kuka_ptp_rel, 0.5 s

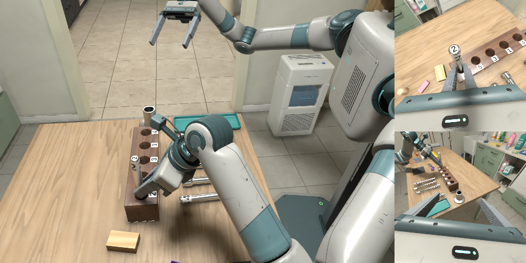R joints 58 38 -18 93 -84 89 -22, 686 -215 245, 27 81 -53, 91 -39 -13, 128. L joints 48 48 -27 117 -126 94 29, 674 323 108, 59 -13 -80, -22 -98 0, 19. Torso joints 649. Camera 518 747 654, 5 -76 -65, -100 -7 1

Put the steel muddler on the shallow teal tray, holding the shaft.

R: PTP_REL {A1 -0.03, A2 0.03, A3 0.03, A4 0.08, A5 0.02, A6 -0.01, A7 0.03}
L: PTP_REL {A1 4.97, A2 1.05, A3 1.51, A4 -2.29, A5 8.11, A6 1.10, A7 -7.51}
L: GRIP(0.3)
